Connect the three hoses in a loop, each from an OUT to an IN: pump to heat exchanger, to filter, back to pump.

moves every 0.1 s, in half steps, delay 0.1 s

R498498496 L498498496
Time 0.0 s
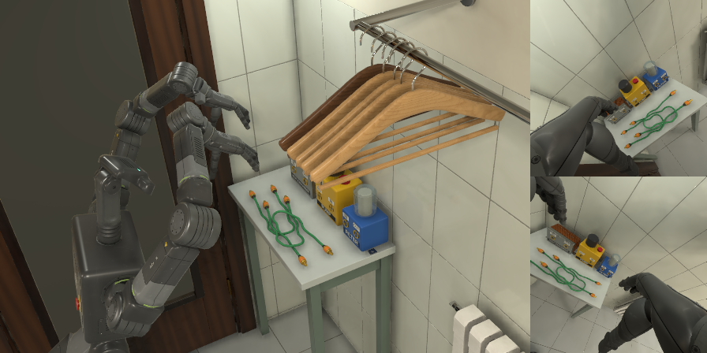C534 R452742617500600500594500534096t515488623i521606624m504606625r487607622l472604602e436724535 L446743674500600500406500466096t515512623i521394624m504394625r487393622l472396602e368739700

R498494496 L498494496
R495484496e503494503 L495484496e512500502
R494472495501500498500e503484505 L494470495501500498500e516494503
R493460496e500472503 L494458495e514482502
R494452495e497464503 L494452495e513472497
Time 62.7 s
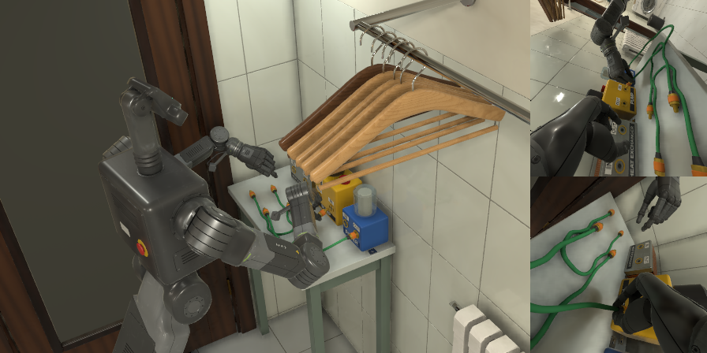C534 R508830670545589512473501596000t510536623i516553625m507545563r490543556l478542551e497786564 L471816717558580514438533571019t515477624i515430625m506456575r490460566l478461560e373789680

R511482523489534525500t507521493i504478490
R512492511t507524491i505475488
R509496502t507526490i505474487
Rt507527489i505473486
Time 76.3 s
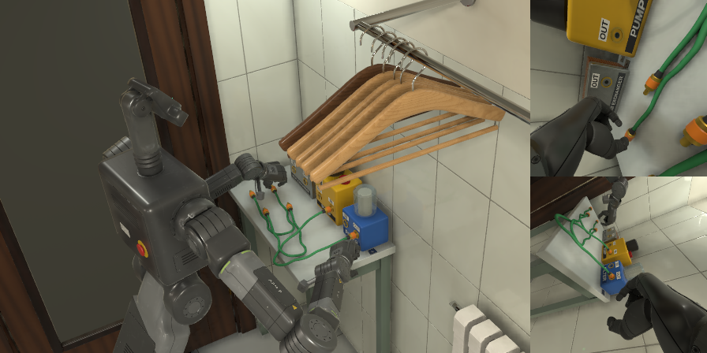C534 R530816593548580536484468593019t515523624i515571625m506544574r490540566l479539560e496764480 L473834724485582555403499474010t515470625i515435625m506456575r490460566l478461560e388803658

L500520500t500495500i500505500
L499510499t500495500i500505500
L499502501t500495500i501505500
Lt500499500i500502500
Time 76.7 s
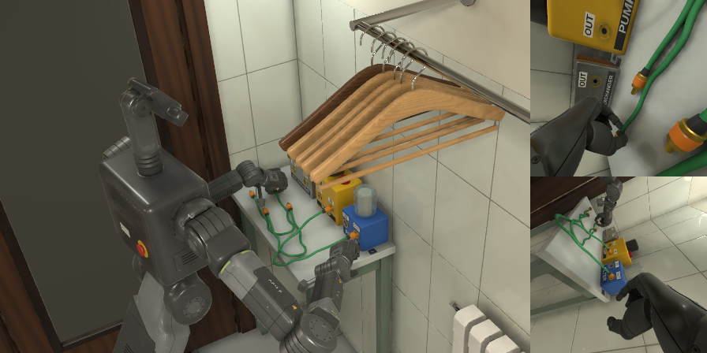C534 R530816593548580536484468593019t515523624i515571625m506544574r490540566l479539560e496764480 L473839723485582555403500474002t515465625i516440626m506456575r490460566l478461560e388804657

Lt501493497i501507497m500500498r500500499l500500499
Lt502487495i502513495m500500497r500500497l501500497
Lt502483493i503516493m500500497
Lt502483494i503517494m500500497r500500497
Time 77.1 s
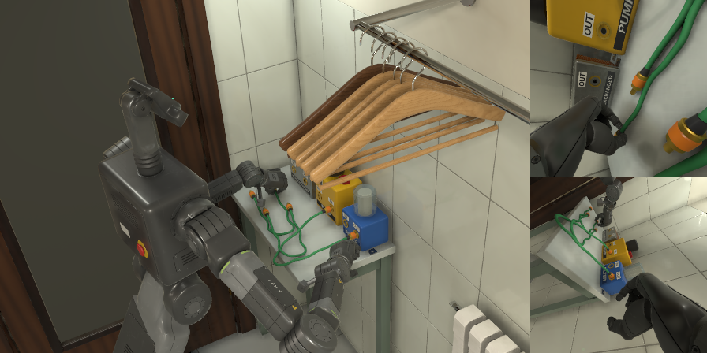C534 R530816593548580536484468593019t515523624i515571625m506544574r490540566l479539560e496764480 L473839723485582555403500474000t515464624i516442625m506456573r490460565l478461559e388804657

Lm500500497r500500497l501500497
L499492499500502500500i503516494m500500497
L500478494500506500500m500500497r500500497
L504456490500512500500m500500497r500499497l500500498
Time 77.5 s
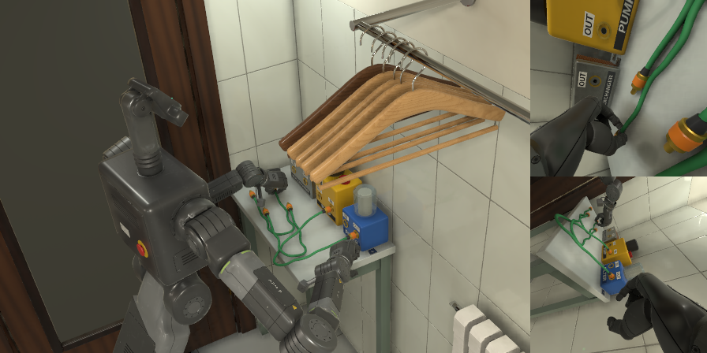C534 R530816593548580536484468593019t515523624i515571625m506544574r490540566l479539560e496764480 L473839723485582555403500474000t515464624i516443625m506456570r490460561l479461555e388804657

L506436484500518500500
L513424471500524500500m500500497r500499497l500499498
L519426455500532500500
L528444436499538499500
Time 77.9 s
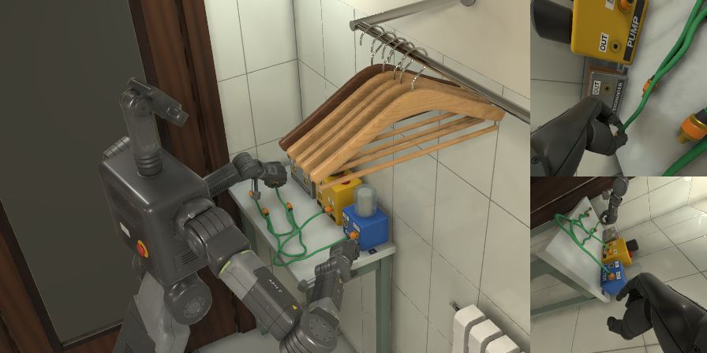C534 R530816593548580536484468593019t515523624i515571625m506544574r490540566l479539560e496764480 L474828720491582557401500485000t516464624i517443625m506456566r490459558l479460553e385803661

L534468423499542499500m500499498r499499499l500499499
L539488414500542500500
L542496411500542500500
L542494411500544500500m500500499r500498499l500499499
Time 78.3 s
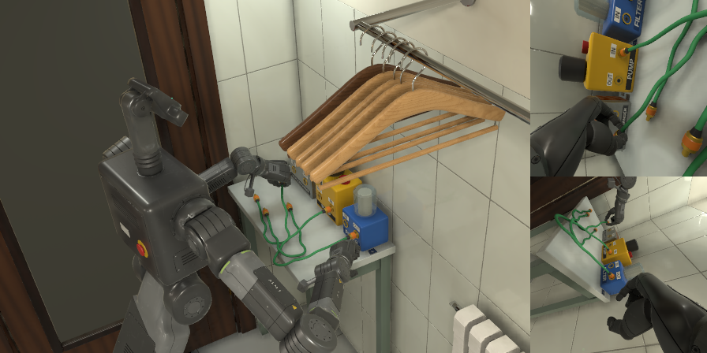C534 R529816593548580536484468593019t515523624i515571625m506544574r490540566l479539560e496764480 L481821706507582557401500512000t516464624i517443625m506455564r490459557l478459552e383801663

L542494411499544499500e511498502
L539496414499544499500e517498502
L541496413497542500500
L542494414500542500500
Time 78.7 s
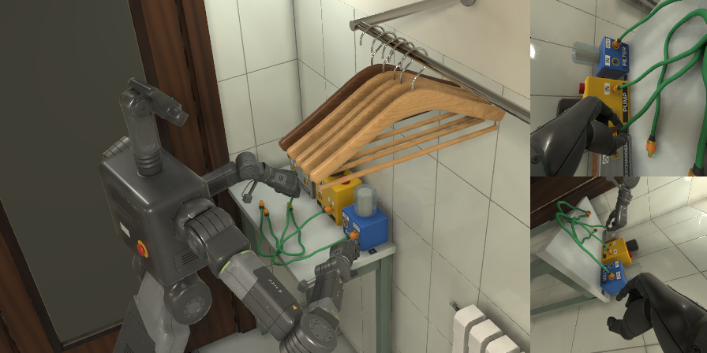C534 R530816593548580536484468593019t515523624i515571625m506544574r490540566l479539560e496764480 L491820688523582553408500540000t516464624i517443625m506455563r490457556l478458551e385801663

L542494414500544500500
L541496416499544499500
L541500416497544500500
L544508418497544500500
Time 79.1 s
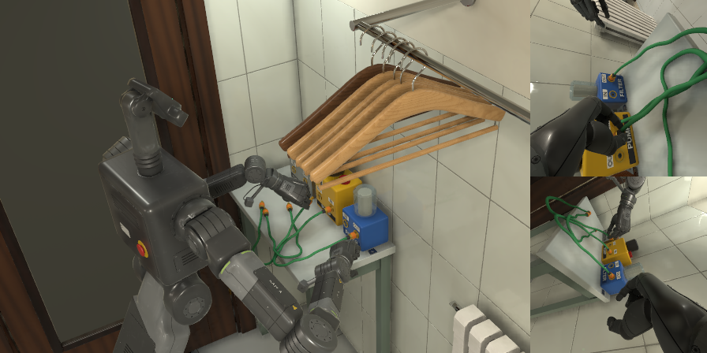C534 R530816593548580536484468593019t515523624i515571625m506544574r490540566l479539560e496764480 L499820671537582544424499565000t516464624i517443625m506455563r490457556l478458551e391799665

L545520422500542500500e548492492
L543526431500540500500e546494488
L537526441499534499500
L529520459499526499500
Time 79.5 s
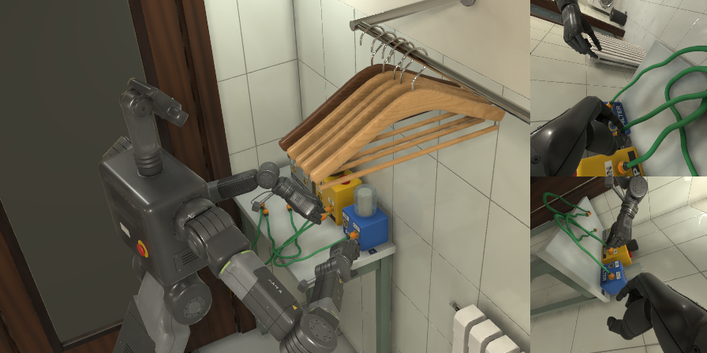C534 R530816593548580536484468593019t515523624i515571625m506544574r490540566l479539560e496764480 L509823655548582532445499584000t516464624i517443625m506455563r490457556l478458551e400798664

L518516471499516499500
L510506482500510500500
L503502494
hold
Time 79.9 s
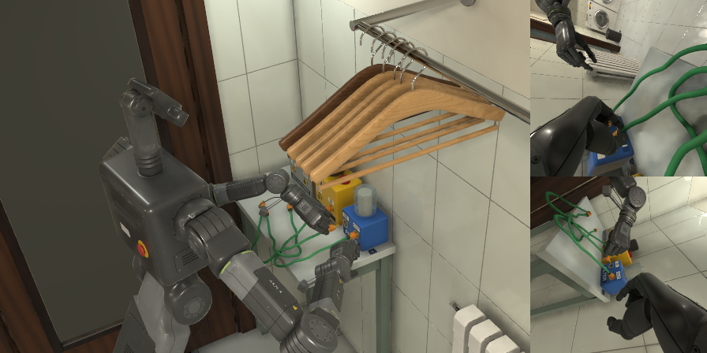C534 R530816593548580536484468593019t515523624i515571625m506544574r490540566l479539560e496764480 L514827648552582525457500590000t516464624i517443625m506455563r490457556l478458551e405797663

hold
hold
hold
L512498508493496510500
L524496516490494520500
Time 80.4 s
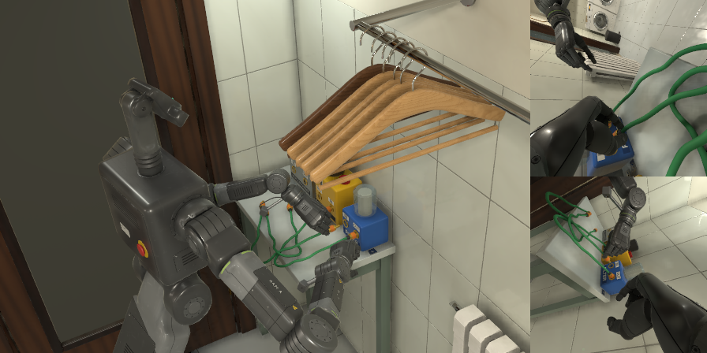C534 R530816593548580536484468593019t515523624i515571625m506544574r490540566l479539560e496764480 L514827648552582525457499590000t516464624i517443625m506455563r490457556l478458551e405797663

L531494520490494520500
L525496517492496515500
L518498510496498507500
L512496508
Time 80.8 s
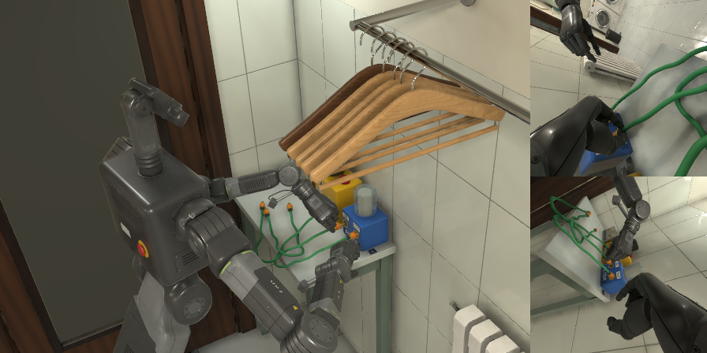C534 R530816593548580536484468593019t515523624i515571625m506544574r490540566l479539560e496764480 L519827651540589521454500589000t516464624i517443625m506455563r490457556l478458551e414792663

L507496504
hold
hold
hold
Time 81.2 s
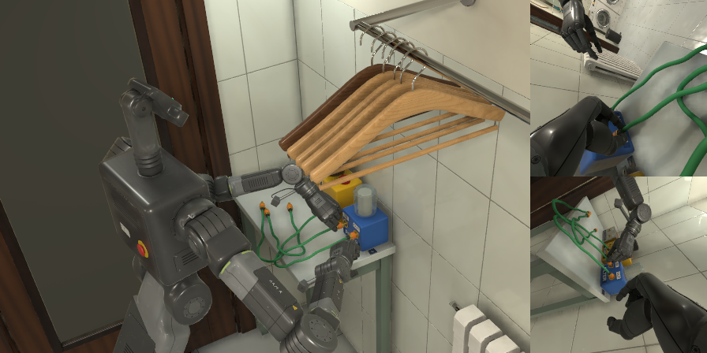C534 R530816593548580536484468593019t515523624i515571625m506544574r490540566l479539560e496764480 L520827652540589521454500589000t516464624i517443625m506455563r490457556l478458551e417791663

hold
L500498503504504490500
L502498504509510481500
L503498505515514468500
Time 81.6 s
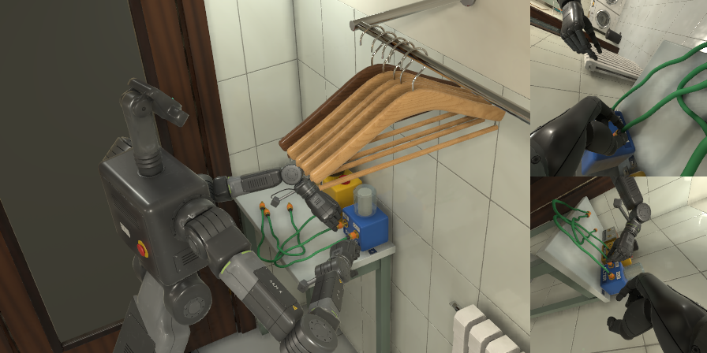C534 R530816593548580536484468593019t515523624i515571625m506544574r490540566l479539560e496764480 L521826652543588521456500590000t516464624i517443625m506455563r490457556l478458551e416791663

L506498505516514461500
L507500507517514457500
L510500509516512458500
L512498511511508470500
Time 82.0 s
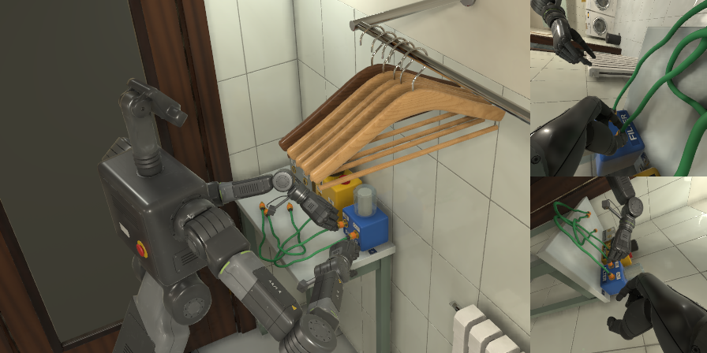C534 R529815593548580536484468593019t515523624i515571625m506544574r490540566l479539560e496764480 L521826652565572525464500593000t517464624i517443625m506455563r490457556l478458551e409795663

L518494513
L522492517
L525494520
L525492523
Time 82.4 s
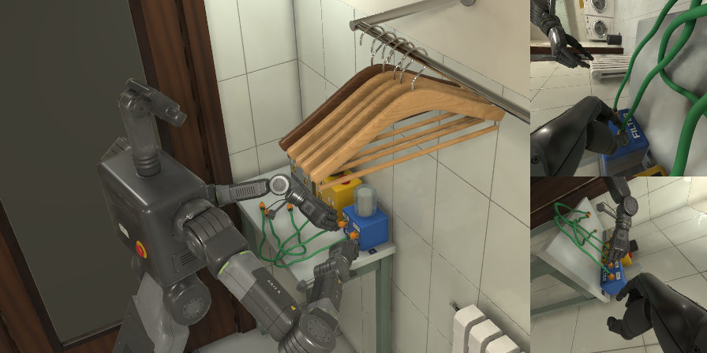C534 R529815593548580536484468593019t515523624i515571625m506544574r490540566l479539560e496764480 L522826653572565525467500594000t520463624i517442626m506455563r490457556l478458551e406796663

L527492524
L521494522
hold
hold
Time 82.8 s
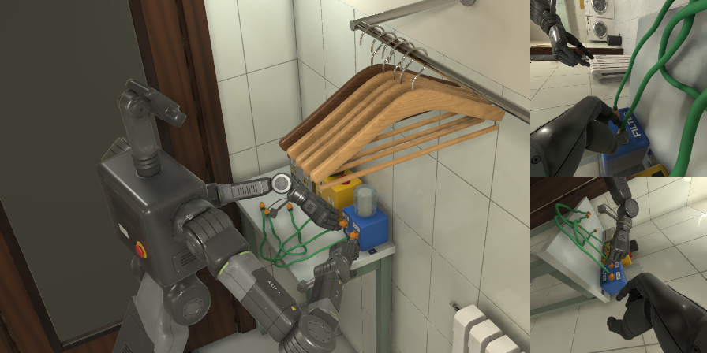C534 R529815592548580536484468593019t515523624i515571625m506544574r490540566l479539560e496764480 L524826653571566524468500595000t521462624i518440626m506455563r490457556l478458551e408795663

hold
L511496512
L502498504
L494500497
L490502493
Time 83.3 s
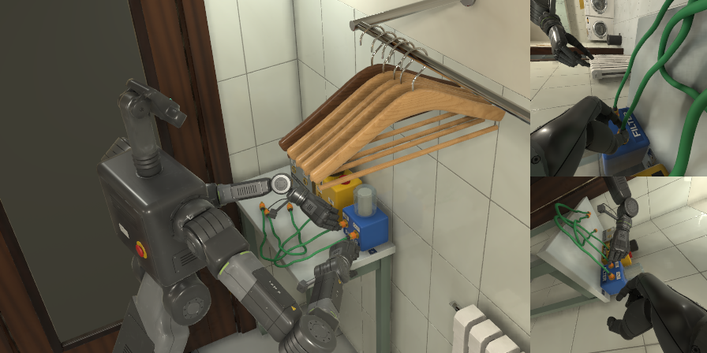C534 R529815593548580536484468593019t515523624i515571625m506544574r490540566l479539560e496764480 L523826653572565525467500595000t520462624i517440626m506455563r490457556l478458551e407796663

L491500495
hold
hold
R490490518 L497500497
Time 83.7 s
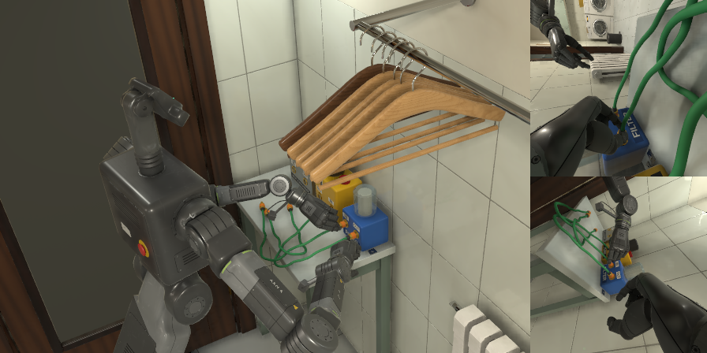C534 R530816593548580536484468593019t515523624i515571625m506544574r490540566l479539560e496764480 L523826653572564526467500594000t518462624i517441626m506455563r490457556l478458551e405797663

R479482538 L499498499t498492497i501511496m500500502r500501502l500501501
R468470563 Lt497504500i499498499m500500504r500501504l501501503
R462462579 L494494497t497513500i499490499m500502508r500503507l501502507
R454456596 L490482496t497514500i499488500m500501509r500502508l501501504
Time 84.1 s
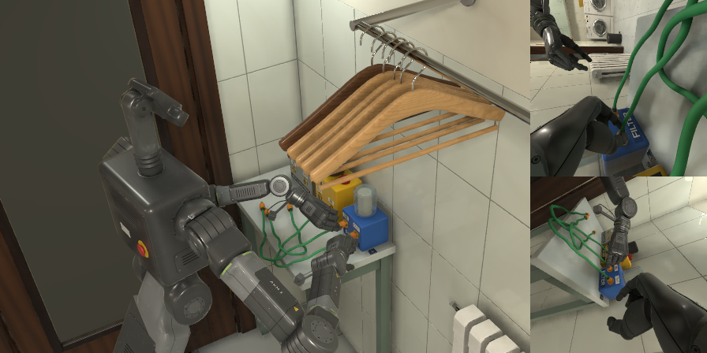C534 R527813599548580536484468593019t515523624i515571625m506544574r490540566l479539560e497769484 L523826653572564526467500594001t518464624i516441625m507455565r490458558l478459552e405797663

R448452606 L483470495t498512500l500501502
R450454603 L473454497499496501500t499505500m500500502r500500502l500500502
R454456593 L462446501497488503500t500501500m500500502r500500501
R462464576 L454456521495468503500r500500501e460518488
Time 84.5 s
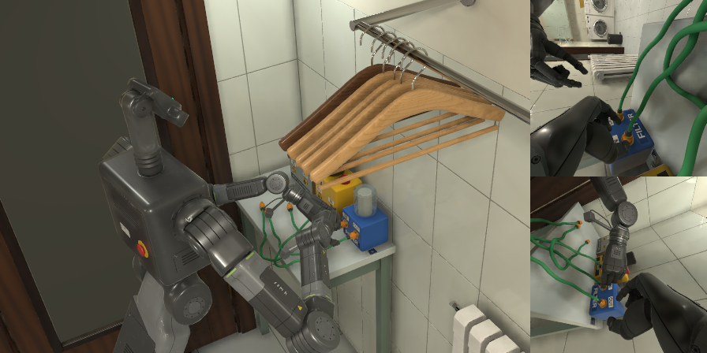C534 R518805618548580536484468593019t515523624i515571625m506544574r490540566l479539560e498783502 L520821652572564526466500594020t515478624i515429625m507457573r490460565l478460557e403797664

R468470560 L453476544490450505500l500500501e457530467
R478480542 L454494558489438506500i500501500
R486486528501500501500 L457498560489434506500
R494492513 L458502562489434506500l501501501e479526454
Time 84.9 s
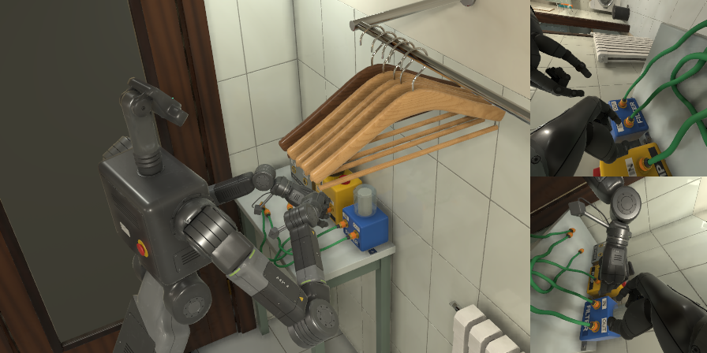C534 R512799631548580535484468593019t515523624i515571625m506544574r490540566l479539560e499789517 L511816659560568541441503581020t515477624i515429625m507457574r490460566l478460559e395801660

R496496504 L459502563488434508500e487516470
L458500565488434508500e494506489
L459500563489434506500e500500497
L460500566490436508500e506498503
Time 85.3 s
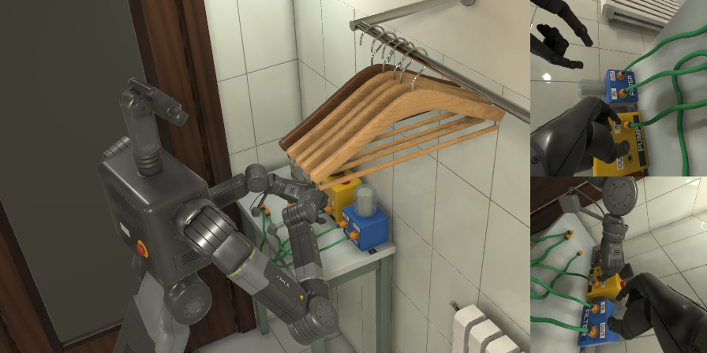C534 R511798633548580536485467593019t515523624i515571625m506544574r490540566l479539560e499790519 L502817672535575556412505547019t515477624i515430625m507457574r490460566l479461559e392805653

L460502566489436506500e511494512
L461508564489440506500e513496506
L462520560492448506500e509496505
L469528550493460505500e503498503
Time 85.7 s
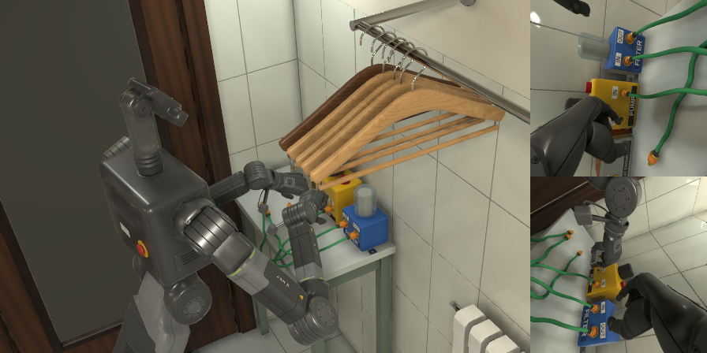C534 R511798633548580536485467593019t515523624i515571625m506544574r490540566l479539560e499790519 L493818685506580559400503507019t515477624i515430625m507457574r490460566l479461559e393804655

L474534541495470503500e495496512
L480530531497480503500e493496510
L487520521499488501500
hold
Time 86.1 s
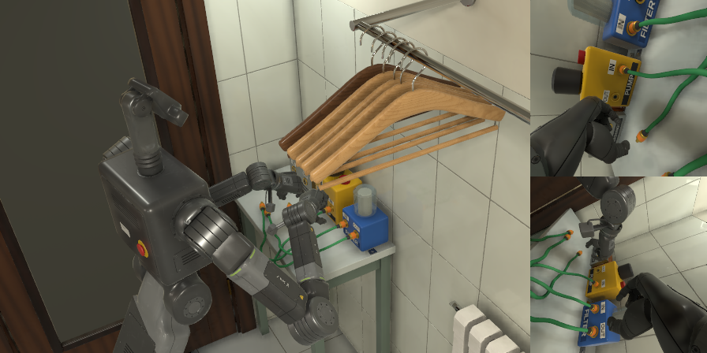C534 R511798633548580536485467593019t515523624i515571625m506544574r490540566l479539560e499790519 L487824693491583556401500484019t515477624i515430625m507457574r490460566l479461559e393804656

hold
L499500499
hold
hold
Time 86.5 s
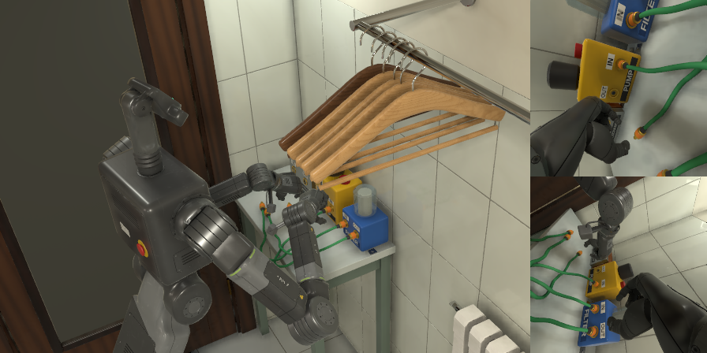C534 R511798633548580536485467593019t515523624i515571625m506544574r490540566l479539560e499790519 L487825695490583555402500482019t515477624i515430625m507457574r490460566l479461559e393804656

hold
L499514499500504500500t501498500i500502500
L497532497501508501500t501496500i500505500
L496550496501512501500t500496500
L496556496501512499500t500496500i500505500
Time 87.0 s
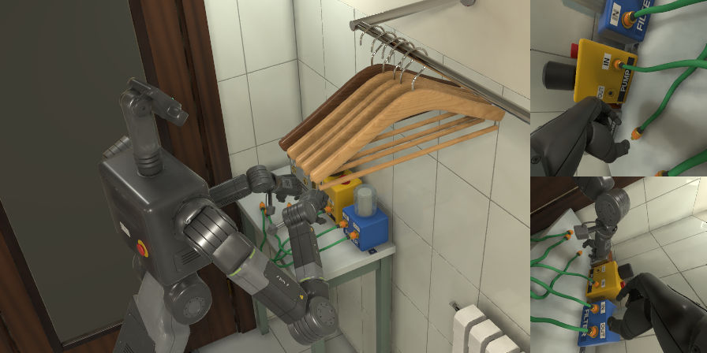C534 R511798633548580536485467593019t515523624i515571625m506544574r490540566l479539560e499790519 L486828694491582556401500484017t515476624i515431625m507457574r490460566l479461559e392804656

L496552496501510499500t500497500i500505500
L497538497t500497500i500505500
L499520499t500497500i500505500
Lt500496500i501505500
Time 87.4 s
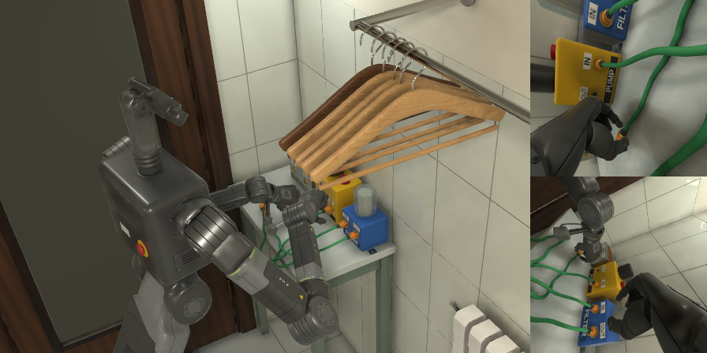C534 R511798633548580536485467593019t515523624i515571625m506544574r490540566l479539560e499790519 L486838694495582557400500491009t515472624i515438626m507457574r490460566l479461559e388805655

Lt500496500i501505500
L500500500t500496500i501506500
Lt500496500i501506500
Lt499500500i500503499
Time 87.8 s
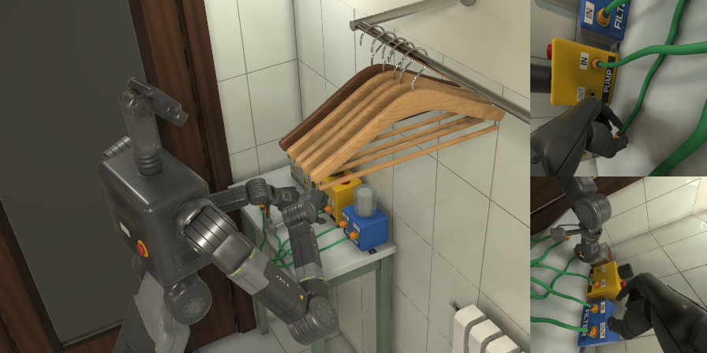C534 R511798633548580536485467593019t515523624i515571625m506544574r490540566l479539560e499790519 L486839694495582557400500491003t515467624i516442626m507457575r490460566l479461559e388805655

Lt500494498i501507497m500500499r500500499l500500499
Lt501488496i502513495m500500497r500500497l500500498
Lt502483494i503517493l501500497
Li503517493m500500497r500500497
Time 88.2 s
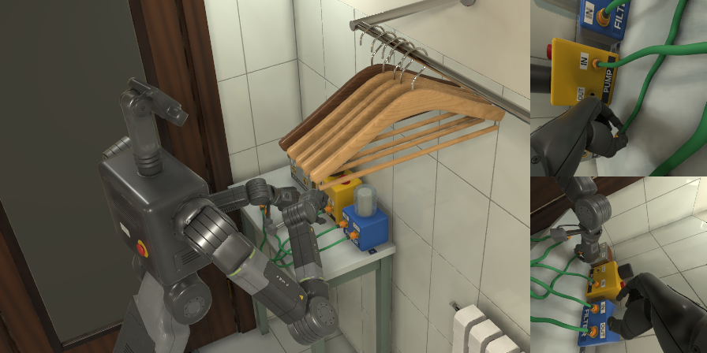C534 R511798633548580536485467593019t515523624i515571625m506544574r490540566l479539560e499790519 L486839694495582557400500491001t515467624i516444626m507457573r490460565l479461559e388805655

Lm500500497r500500497l501499497
Lm500500497r500500497
Lm500500497r500500497l500500498
Lm500500497r500500497l500500498
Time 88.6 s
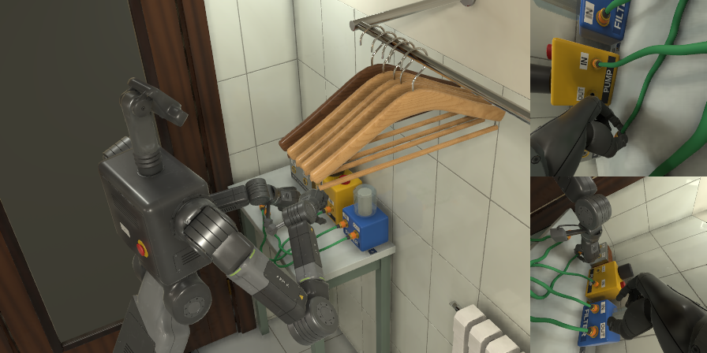C534 R511798633548580536485467593019t515523624i515571625m506544574r490540566l479539560e499790519 L486839694495582557400500491000t515466624i516445625m507456570r490460561l479460555e388805655

hold
Lm500500497r500499497l500499498
R500500500 L497498500
R500514500 L499486499500506500500m500500497
